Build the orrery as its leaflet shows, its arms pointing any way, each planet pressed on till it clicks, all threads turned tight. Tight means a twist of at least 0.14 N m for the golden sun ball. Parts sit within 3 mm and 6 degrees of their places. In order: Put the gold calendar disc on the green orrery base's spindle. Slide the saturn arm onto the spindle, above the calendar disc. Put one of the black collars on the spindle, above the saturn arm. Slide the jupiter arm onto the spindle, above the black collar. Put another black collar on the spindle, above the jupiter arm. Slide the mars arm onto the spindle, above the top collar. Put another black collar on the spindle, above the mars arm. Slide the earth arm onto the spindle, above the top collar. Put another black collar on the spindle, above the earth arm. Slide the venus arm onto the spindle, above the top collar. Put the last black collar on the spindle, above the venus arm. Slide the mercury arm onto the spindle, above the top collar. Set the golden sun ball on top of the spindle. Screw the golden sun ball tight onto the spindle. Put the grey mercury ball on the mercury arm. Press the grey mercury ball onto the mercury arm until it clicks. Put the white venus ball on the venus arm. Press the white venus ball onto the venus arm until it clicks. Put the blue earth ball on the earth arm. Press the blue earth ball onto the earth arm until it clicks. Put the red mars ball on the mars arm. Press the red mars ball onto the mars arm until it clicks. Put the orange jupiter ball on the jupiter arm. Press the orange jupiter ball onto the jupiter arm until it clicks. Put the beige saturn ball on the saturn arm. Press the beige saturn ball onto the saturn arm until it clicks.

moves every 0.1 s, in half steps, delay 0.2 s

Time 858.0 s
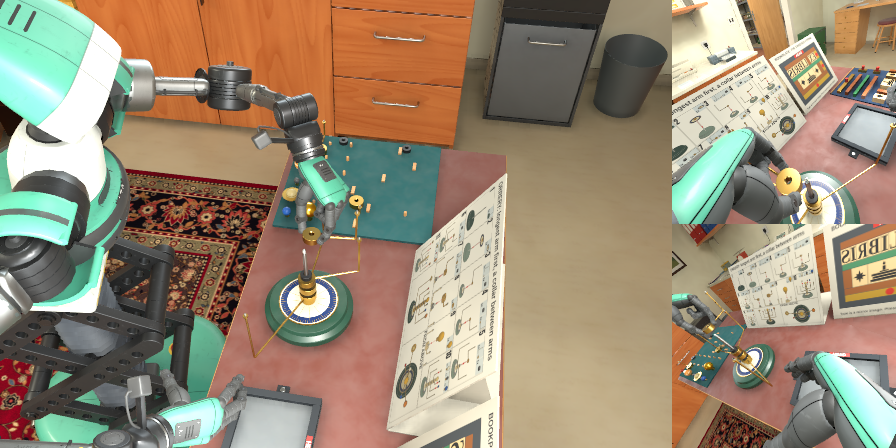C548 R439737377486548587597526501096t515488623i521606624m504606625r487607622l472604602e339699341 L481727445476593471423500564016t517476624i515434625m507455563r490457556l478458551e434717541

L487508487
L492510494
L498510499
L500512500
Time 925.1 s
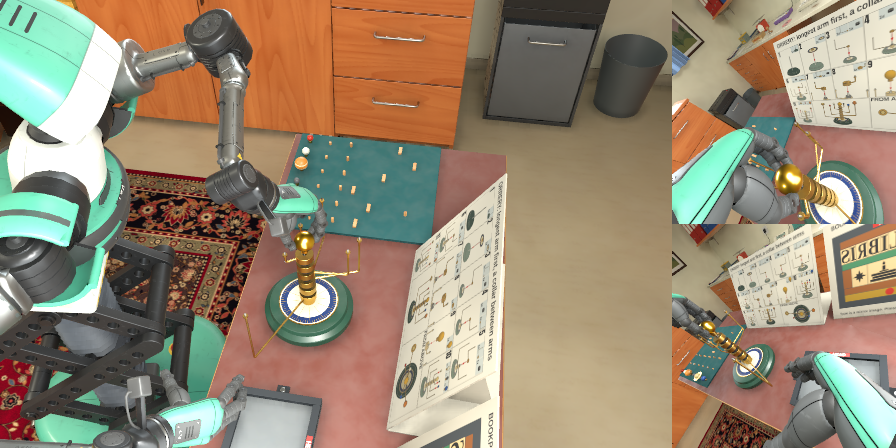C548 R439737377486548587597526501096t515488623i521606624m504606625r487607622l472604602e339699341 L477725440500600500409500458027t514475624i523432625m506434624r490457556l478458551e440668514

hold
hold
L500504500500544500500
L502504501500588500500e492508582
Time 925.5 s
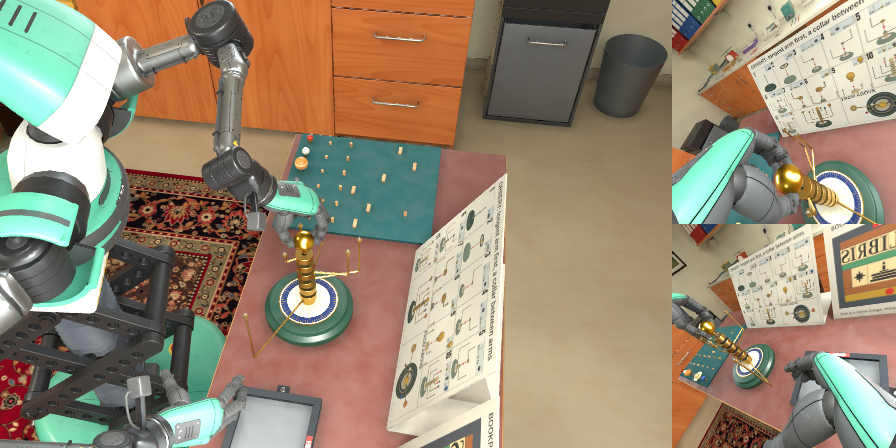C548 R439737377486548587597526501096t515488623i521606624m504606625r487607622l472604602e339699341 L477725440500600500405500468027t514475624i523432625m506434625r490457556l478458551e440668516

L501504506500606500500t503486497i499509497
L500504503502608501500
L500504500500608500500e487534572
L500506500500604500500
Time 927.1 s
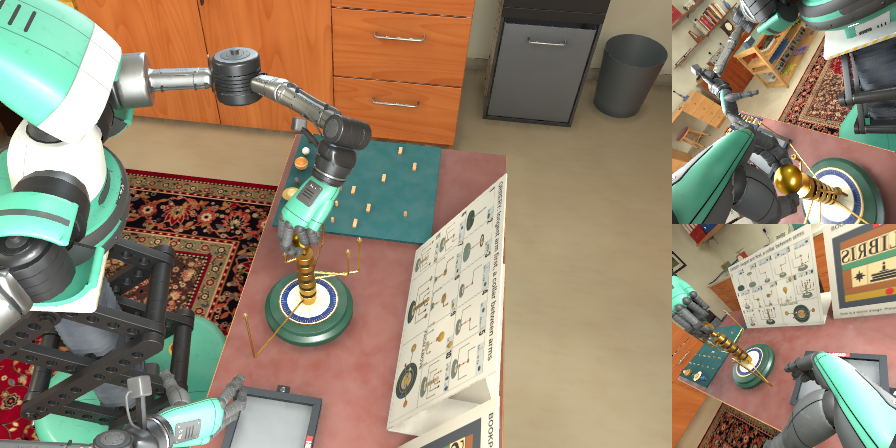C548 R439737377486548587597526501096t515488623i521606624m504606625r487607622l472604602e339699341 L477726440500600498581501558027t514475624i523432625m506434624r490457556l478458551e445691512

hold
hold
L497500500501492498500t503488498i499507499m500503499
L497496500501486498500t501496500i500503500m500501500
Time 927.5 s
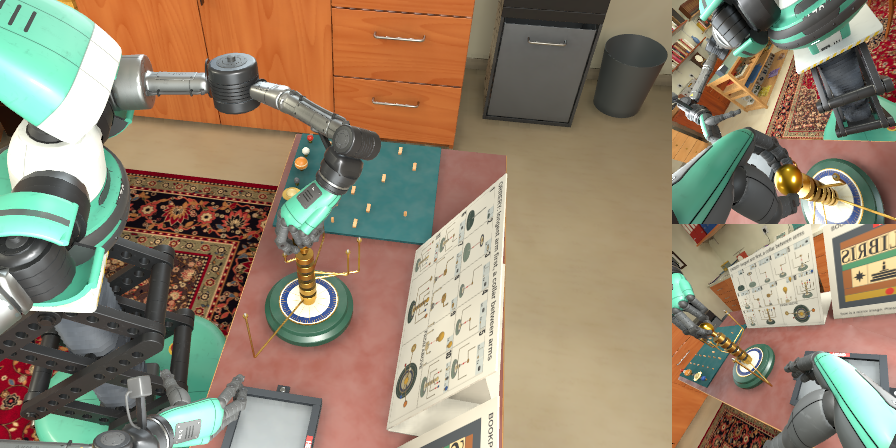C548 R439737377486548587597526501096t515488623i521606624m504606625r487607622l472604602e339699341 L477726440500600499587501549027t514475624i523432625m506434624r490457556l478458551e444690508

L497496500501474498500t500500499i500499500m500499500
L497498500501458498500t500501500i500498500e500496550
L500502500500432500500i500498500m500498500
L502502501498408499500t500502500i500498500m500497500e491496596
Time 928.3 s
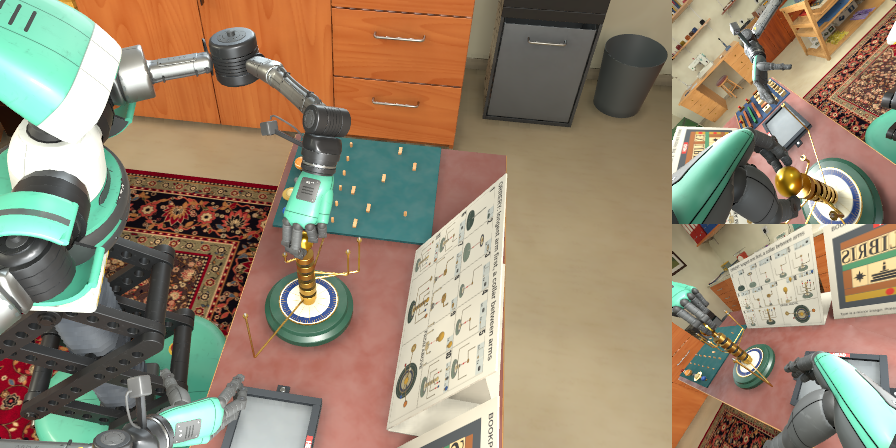C548 R439737377486548587597526501096t515488623i521606624m504606625r487607622l472604602e339699341 L477725440500600501516499599040t514481624i524426625m506427625r490458557l478459552e441688533

L502500501497402497500t501500500r500501503l501500503e476434532
L502500501498404499500i500499500r500500502l500500503
L500500500498404499500m500500501r500500502l500500502
L500502500498404499500r500500502e493438468
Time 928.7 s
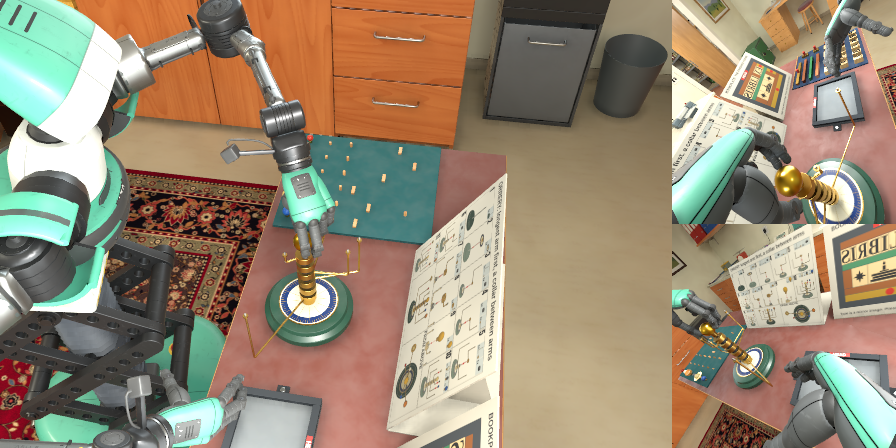C548 R439737377486548587597526501096t515488623i521606624m504606625r487607622l472604602e339699341 L477725440500600500446500584044t515483624i524424625m506424625r490459562l478460557e437675541

L501500498498400499500r500500502l500500502
L501500498500398497500t500499500m500501500r500501502l501501502
L500502500500396497500t500495500i500505500m500506500e505462416
L500500500500396497500
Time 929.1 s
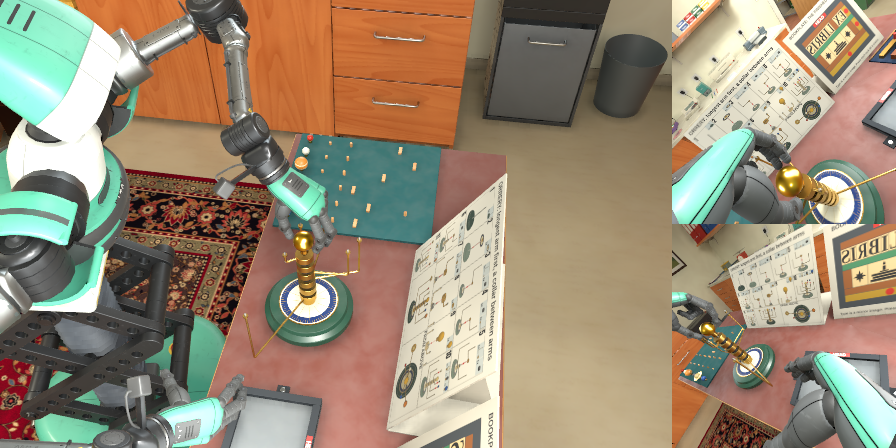C548 R439737377486548587597526501096t515488623i521606624m504606625r487607622l472604602e339699341 L477725440499600499404500527044t515482624i524424625m506424626r490459565l478460559e437665531

L498500499500396500500t500495500m500506500r500500501e502482400
L498500499500396500500t500501500i500505500m500506500
L498500499500396500500m500506500e516542409
L497500497502396501500i500504500m500506500e518562416
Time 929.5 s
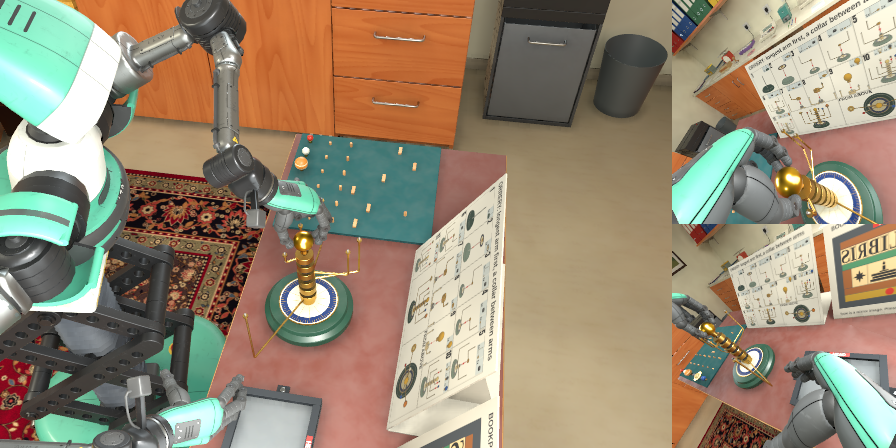C548 R439737377486548587597526501096t515488623i521606624m504606625r487607622l472604602e339699341 L477725440500600498412499452033t515479625i524429625m506431626r490460566l479461560e438662511

L496504499502426501500i500505500m500501499
L494504498502474501500i500505500
L496502499502512501500t501495500i500501500m500505498
L497502500502532501500t501489498i499504498m500509497r500500498l500499498
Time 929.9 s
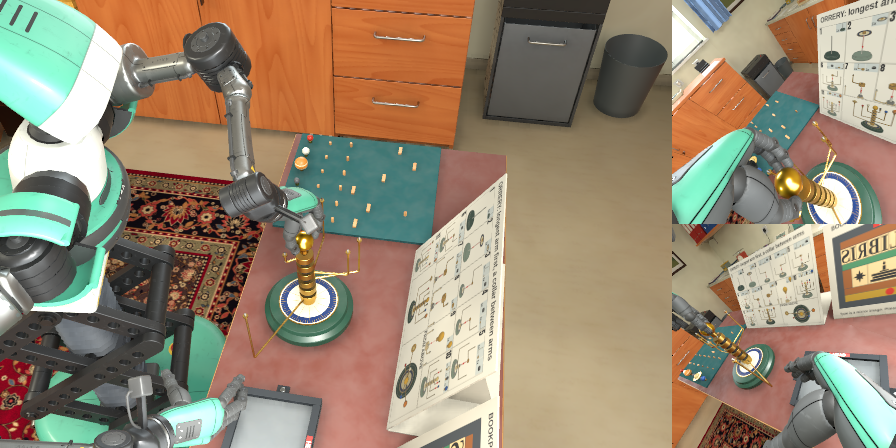C548 R439737377486548587596526501096t515488623i521606624m504606625r487607622l472604602e339699341 L477725440501600499447500415033t515480624i524433626m506431626r490460566l479461560e440670500

L498502499502556501500t501484497i499507498m500511497r500500497l501500497e500482541
L498502499502584501500t501485497m500511497e496472567
L500502500502600501500t500486497i499507498r500500497l501500497
L500502500500604500500r500500497
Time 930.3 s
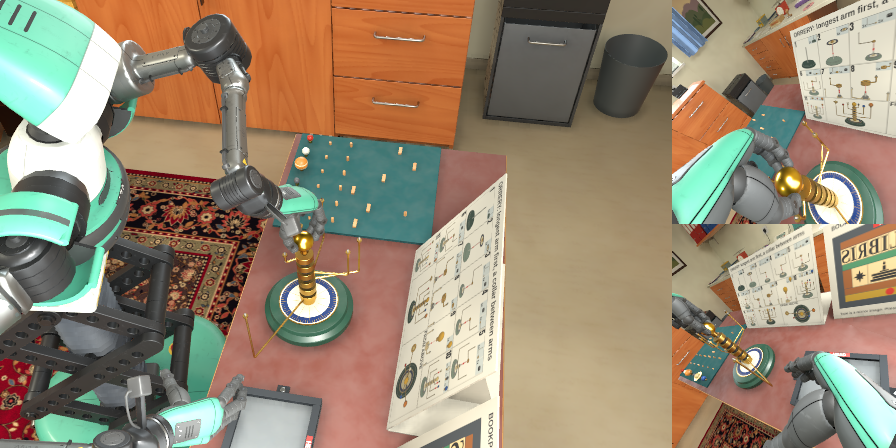C548 R439737377486548587597526501096t515488623i521606624m504606625r487607622l472604602e339699341 L477725440500600500418500443029t515477624i524433625m506433626r490460564l479461557e440667509

L500502500500602500500m499510496l500500497
L500502500500602500500r500500497l500500498
L500504500502604501500
L499502502502604501500r500499497l500499498e489534574
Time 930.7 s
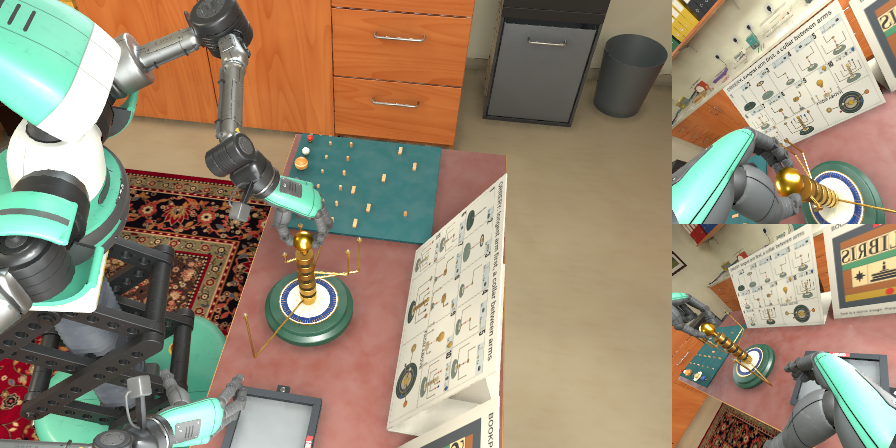C548 R439737377486548587597526501096t515488623i521606624m504606625r487607622l472604602e339699341 L477725440500600500401500516028t516477624i524434625m506434626r490460560l479461554e439670529

L499504502500602500500
L499504502500600500500
L499504502499598502500r500499498l500499499
L500504500500598503500
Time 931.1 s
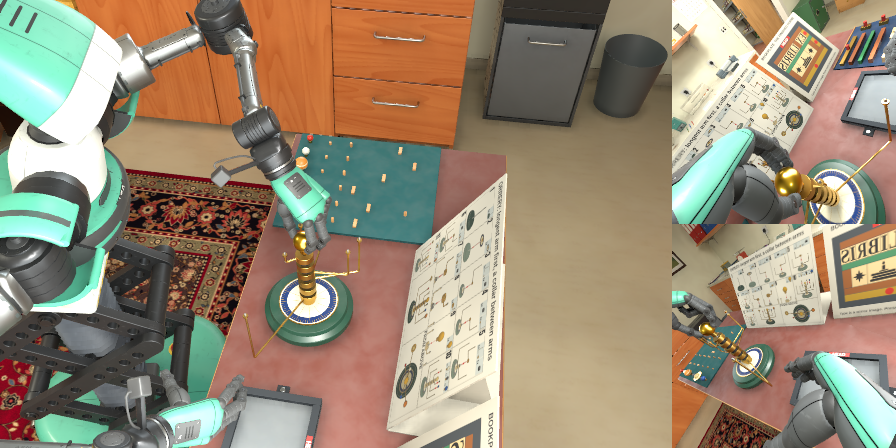C548 R439737377486548587597526501096t515488623i521606624m504606625r487607622l472604602e339699341 L477725440501600501440500580028t516477624i524434625m506434626r490459558l479460552e438679540

L500504500500598503500
L499504502500602503500t499486497r499499499l500499499e521538450
L499504502502604501500
L499504502502604501500e521506411
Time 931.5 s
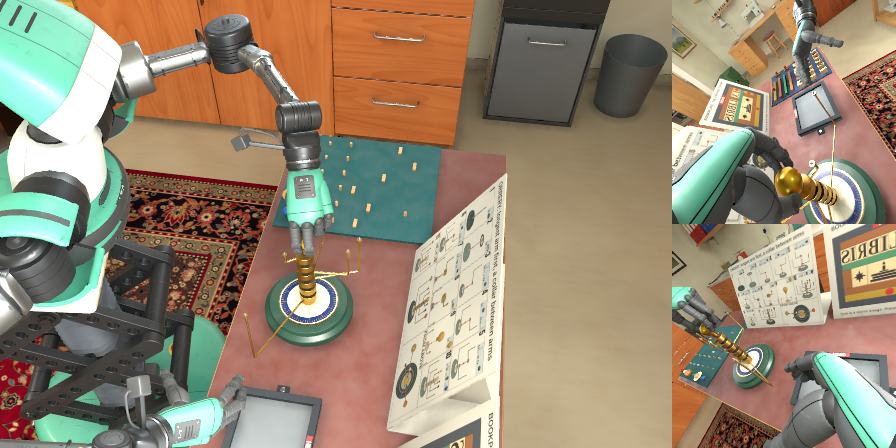C548 R439737377486548587597526501096t515488623i521606624m504606625r487607622l472604602e339699341 L477725440501600500509500600028t516477624i524434625m506434626r490458556l478459551e441689535

L499502502503604503500
L499502502503604503500t498486497i499506499r500499500
L497502500503584503500
L497502500503546503500
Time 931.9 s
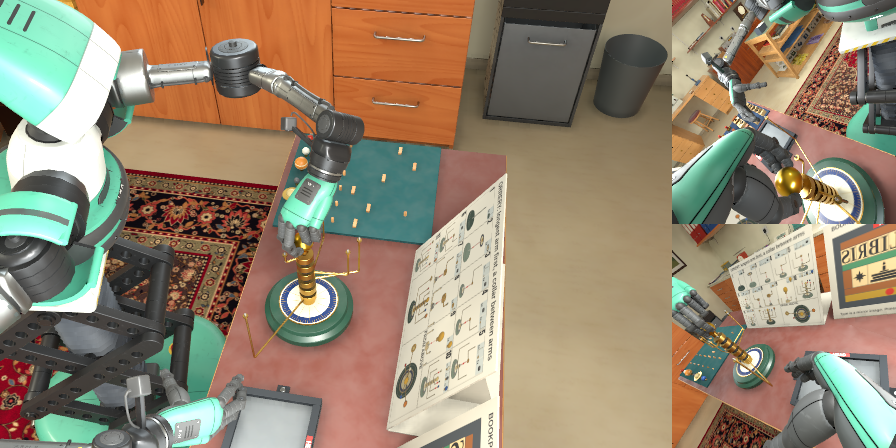C548 R439737377486548587597526501096t515488623i521606624m504606625r487607622l472604602e339699341 L477725440501600499575500566028t516477624i524434625m506434626r490458556l478458551e444690515

hold
Lt497485496
hold
hold
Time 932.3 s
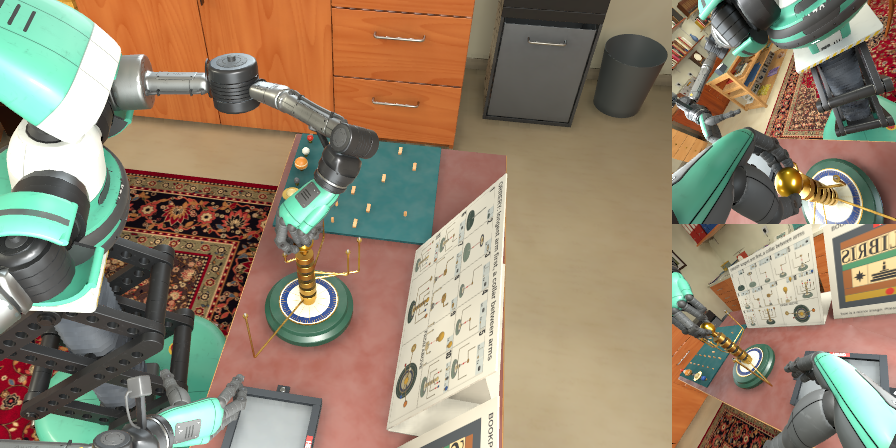C548 R439737377486548587597526501096t515488623i521606624m504606625r487607622l472604602e339699341 L477725440501600499587500549028t515478624i524434625m506434625r490457556l478458551e444690508

L501502498500494500500t499488497i500504499m501507497e501492506
L501502498500486500500t500495499i500501499m500503499e501492514
L501502498500474500500t500501500i500499500m500499500
L501502498500460500500i499499500m499499500
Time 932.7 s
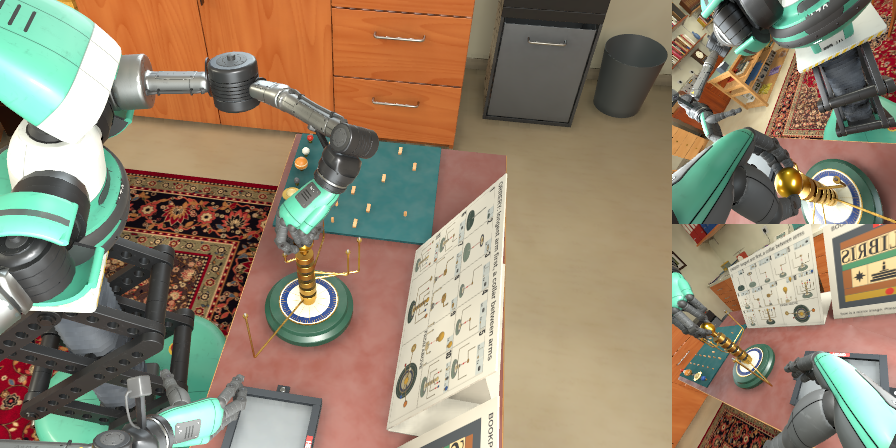C548 R439737377486548587597526501096t515488623i521606624m504606625r487607622l472604602e339699341 L477725440500600500585500553029t514478624i524434625m506434625r490457556l478458551e444689510

L501502498498434499500t500502500i499498500m500498500
L502502501498410499500t500502500i500498500m500497500e491498596
L500502503497398500500t501504500i500494500m500494500r500500501l500500501
L500502503497396500500t501505500i500493500m500492500r500503503l500502504e477474590
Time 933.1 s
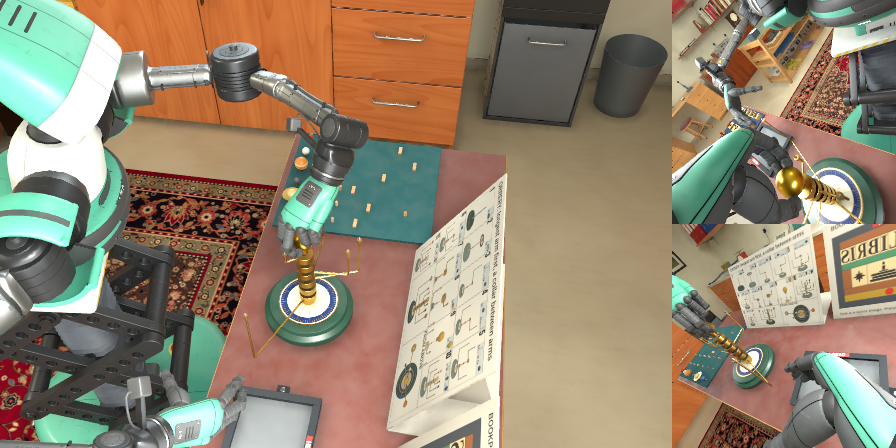C548 R439737377486548587597526501096t515488623i521606624m504606625r487607622l472604602e339699341 L477725440501600501552499586034t514481624i524431625m506432626r490457556l478458551e444690524

L499502502496398499500t501502500i500494500r500502506l500501503
L500500500496400499500r500501504l501502505
L502502501497402500500t500499500r500500503l501500503e478438533
L502502501498404499500t500499500r500500502l500500503
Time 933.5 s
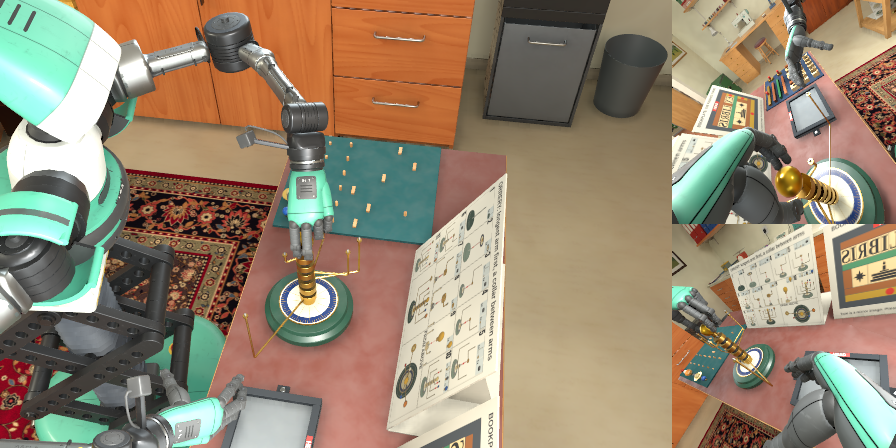C548 R439737377486548587597526501096t515488623i521606624m504606625r487607622l472604602e339699341 L477725440500600500479500598045t515484624i524424625m506424626r490459561l478460555e439683539

L499502502498404499500r500500502l500500502
L500500500498402499500r500500502e493436468
L502500501498400499500r500500502l501500501
L502500501501398498500m501501500r500501503l501501502
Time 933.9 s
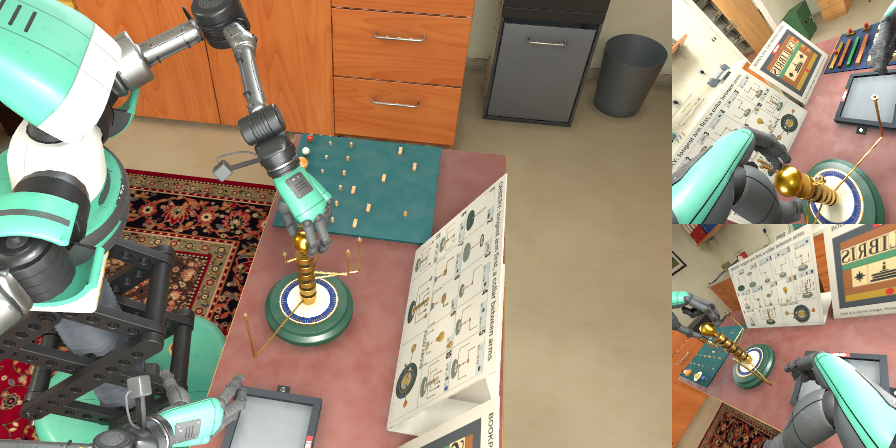C548 R439737377486548587597526501096t515488623i521606624m504606625r487607622l472604602e339699341 L477725440500600499420500560044t515483624i524424625m506424626r490459563l478460558e436670538

L500502500500396500500t500495500i500504500m501505500e507464410
L501502498500396500500
L500502500501396498500t500495500i500504500m500506500
L497500500501394498500t500496500i500504500m500506500
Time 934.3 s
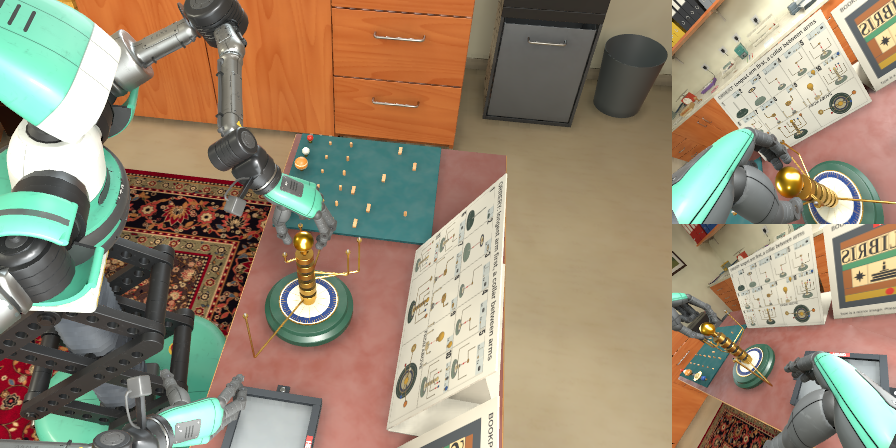C548 R439737377486548587597526501096t515488623i521606624m504606625r487607622l472604602e339699341 L477725440500600498401499489038t515480624i524427625m507427626r490460566l479461560e438663522

L496500499500394500500t500501500i500504500m500506500e512536406
L496502499502396501500i500504500m500506500e513554415
L497504500502426501500i500504500m500501499
L496502499502474501500t500495499i500501500m499504498
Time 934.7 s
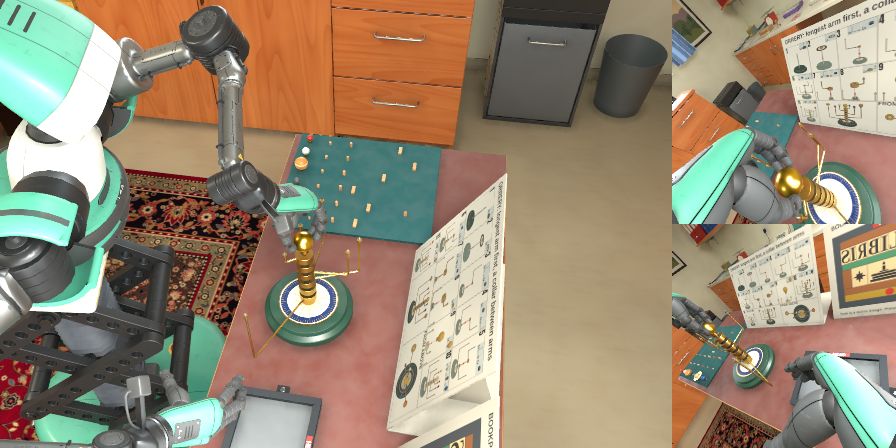C548 R439737377486548587597526501096t515488623i521606624m504606625r487607622l472604602e339699341 L477725440501600498436499423033t515480624i524431625m507432626r490460566l479461560e440669503

L496502499502512501500t501488498i499502499m499506497r500499498l500500498
L497502500502532501500t501483497i499505499m499510497r500500497l501500497
L497502500502556501500t501485497i499506498m500510497
L500502500502582501500t499488498m500509497r500500497l501499497e496472567
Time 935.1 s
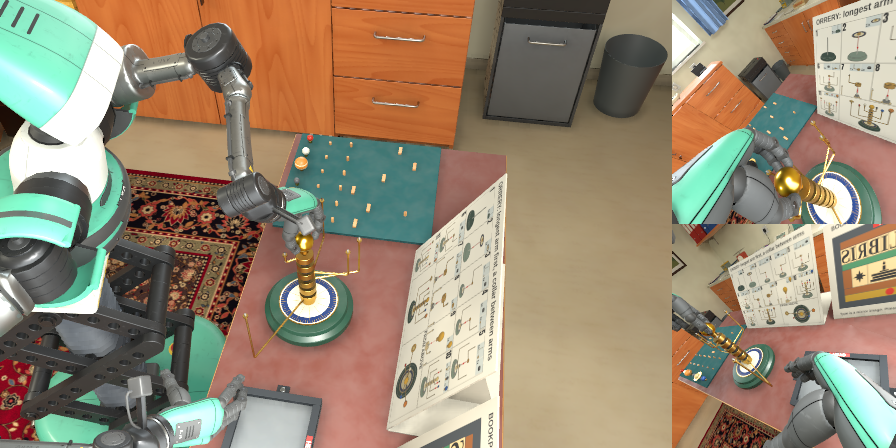C548 R439737377486548587597526501096t515488623i521606624m504606625r487607622l472604602e339700342 L477725440501600499437500422029t516476624i523432625m506432626r490460565l479461558e440670502

L502502501502598501500t499490498i499505499m500508497r500500497
L500502503503602500500t499488497m500509497l500500497
L500502503502604501500t499486497i500505499r500500497l500500498
L502502501502604501500l500500498
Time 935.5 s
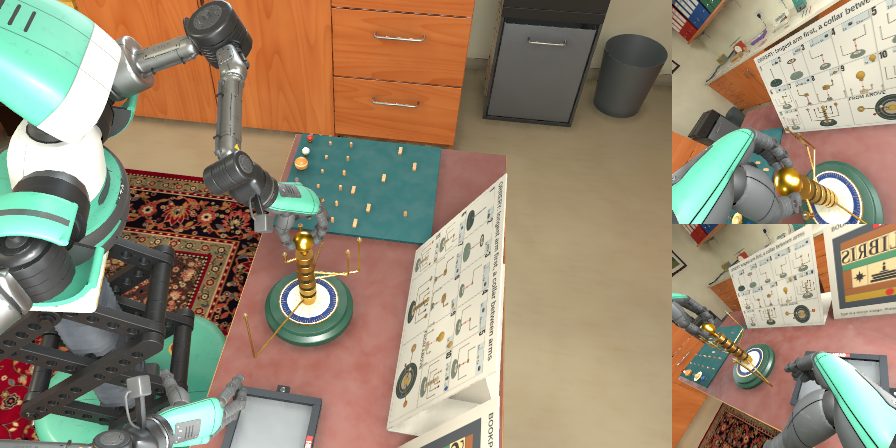C548 R439737377486548587597526501096t515488623i521606624m504606625r487607622l472604602e339699341 L477725440500600500402500478029t516476624i523432625m506432626r490460561l479460555e440668519

L502502501500602500500r500499497l500499498
L500502503500602500500l500499498
L502504501500602500500e491538555
L502504501500600500500r500499498l500499499
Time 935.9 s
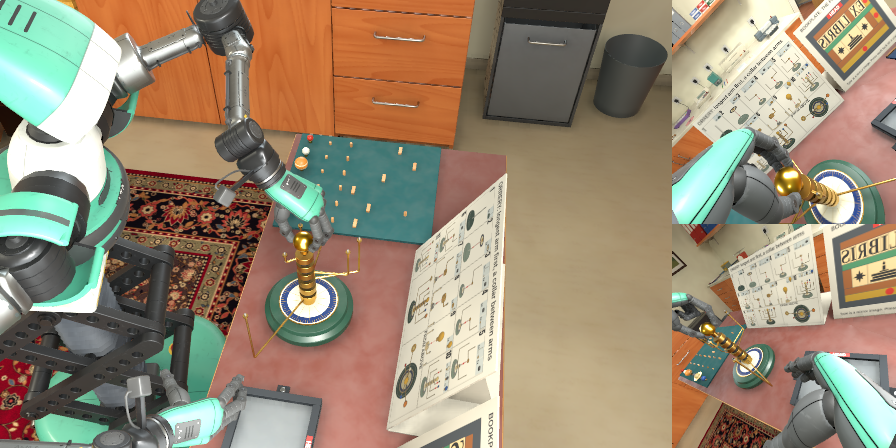C548 R439737377486548587597526501096t515488623i521606624m504606625r487607622l472604602e339699341 L477725440500600501415500552029t516476624i524433625m507432626r490459558l479460552e438675536

L502502501499598502500
L503504500500598503500
L503504500500600503500r499498499l500499499
L501504498500602503500
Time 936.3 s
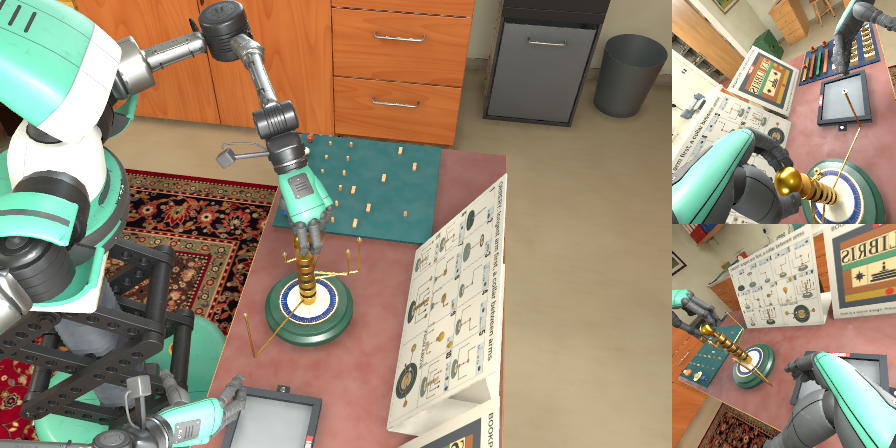C548 R439737377486548587597526501096t515488623i521606624m504606625r487607622l472604602e339699341 L477725440501600501472500596029t516476624i524433625m507432626r490459556l478459551e439685540

L500504500500604503500t497486496e522526430
L500504500500604503500e520502413
L500502497502604501500
L500502497502604501500
